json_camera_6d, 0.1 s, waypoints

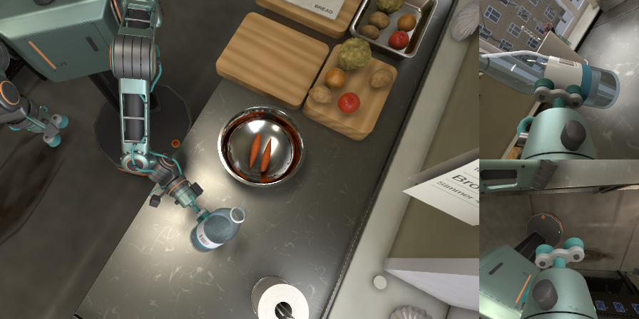R -434 -68 766, 9 24 97, -27 94 -21, 40. L -96 166 890, 66 75 -6, -39 41 82, 0. Camera 1093, 1 -29 -96
{"right": {"position": [-0.434, -0.068, 0.766], "rotation": [0.960, 0.238, -0.151, -0.266, 0.942, -0.206], "gripper": 0.040}, "left": {"position": [-0.096, 0.166, 0.890], "rotation": [-0.643, 0.517, -0.566, -0.391, 0.414, 0.822], "gripper": 0.000}}

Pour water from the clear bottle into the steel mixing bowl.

{"right": {"position": [-0.434, -0.069, 0.766], "rotation": [0.960, 0.238, -0.151, -0.266, 0.942, -0.207], "gripper": 0.040}, "left": {"position": [-0.116, 0.105, 0.901], "rotation": [-0.452, 0.450, -0.771, -0.549, 0.541, 0.637], "gripper": 0.000}}
